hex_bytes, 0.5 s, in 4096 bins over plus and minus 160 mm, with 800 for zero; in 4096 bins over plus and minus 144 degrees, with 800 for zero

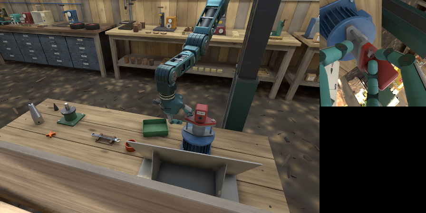R 117 478 642, 61 72 33, 63 -69 34, 33, tips 0 -47 153, 12 7 152, -12 7 153. Base. Camera 692, -1 56 83, 100 1 0

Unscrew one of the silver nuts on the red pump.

83A80E8078016DB931C62800800800800800800800800800800800800
